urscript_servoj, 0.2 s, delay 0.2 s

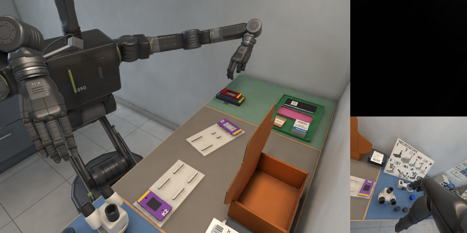R joints 123 46 -80 104 -100 99 -116, 508 -205 1104, 0 0 -100, 99 -17 0, 96, tips 15 -12 123, 21 106 124, 4 106 125, -13 107 122, -28 104 102. L joints 85 77 -54 47 109 -115 -99, 377 614 935, -1 0 -100, -19 98 0, 64, tips 15 -7 124, 24 -86 125, 6 -86 126, -10 -40 66, -22 -39 60. Torso joints 200. Base. Camera 948 -251 1438, -61 51 -61, 65 76 -2
servoj([2.1461, 0.8098, -1.3893, 1.8198, -1.7529, 1.7202, -2.0163]) # right
rq_move(0) # right
set_thumb([0.015, -0.012, 0.123]) # right
set_index([0.021, 0.106, 0.124]) # right
set_middle([0.004, 0.106, 0.125]) # right
set_ring([-0.013, 0.107, 0.122]) # right
set_little([-0.028, 0.104, 0.102]) # right
servoj([1.4772, 1.3490, -0.9490, 0.8179, 1.9105, -2.0119, -1.7309]) # left
rq_move(85) # left
set_thumb([0.015, -0.007, 0.124]) # left
set_index([0.024, -0.086, 0.125]) # left
set_middle([0.006, -0.086, 0.126]) # left
set_ring([-0.010, -0.040, 0.066]) # left
set_little([-0.022, -0.039, 0.060]) # left
set_torso([0.200])
set_base([0.000, 0.000, 0.0000])

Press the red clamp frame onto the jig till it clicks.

servoj([1.4660, 1.3576, -0.9452, 0.8414, 1.9236, -2.0038, -1.7167]) # left
set_thumb([0.016, -0.006, 0.124]) # left
set_index([0.024, -0.085, 0.126]) # left
set_base([0.000, 0.000, -0.0002])
